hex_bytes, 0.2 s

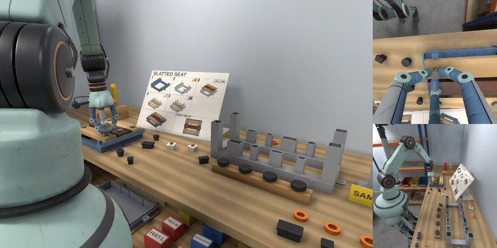R -305 274 803, 6 100 -1, -29 2 96, 16, tips 0 -16 146, 14 8 146, -14 7 146. Base. Camera 354, 0 30 95, 100 2 0

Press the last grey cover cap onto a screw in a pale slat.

7FB80A85C800800800FEC800800800800800800800800800800800800
